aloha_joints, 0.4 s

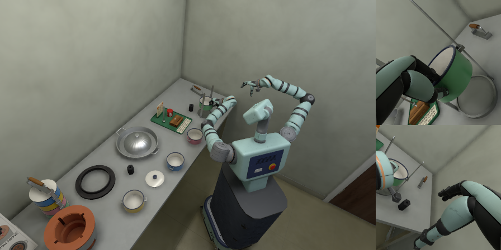R joints 127 83 -85 109 -109 70 -159, 567 -190 326, 16 6 -98, 93 34 18, 81, tips 13 -10 103, 18 89 104, 3 90 105. L joints 87 12 -47 69 54 -136 131, 670 20 132, 26 20 -94, -78 -53 -33, 0, tips 13 -32 104, 18 -43 106, 4 -45 105. Torso joints 151. Base. Camera -560 752 1312, 64 -28 -71, -32 -94 8
[1.521, 0.205, -0.828, 1.199, 0.941, -2.375, 2.293, 0.00, 0.013, -0.032, 0.104, 0.018, -0.043, 0.106, 0.004, -0.045, 0.105, 2.216, 1.455, -1.481, 1.904, -1.895, 1.216, -2.781, 1.00, 0.013, -0.010, 0.103, 0.018, 0.089, 0.104, 0.003, 0.090, 0.105, 0.151, 0.000, 0.000, 0.000]

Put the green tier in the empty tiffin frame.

[1.440, 0.198, -0.946, 1.159, 0.831, -2.204, 2.300, 0.00, 0.016, -0.046, 0.098, 0.017, -0.035, 0.103, 0.004, -0.040, 0.102, 2.215, 1.456, -1.481, 1.905, -1.895, 1.216, -2.781, 1.00, 0.013, -0.010, 0.103, 0.018, 0.089, 0.104, 0.003, 0.090, 0.105, 0.151, 0.000, 0.000, 0.000]
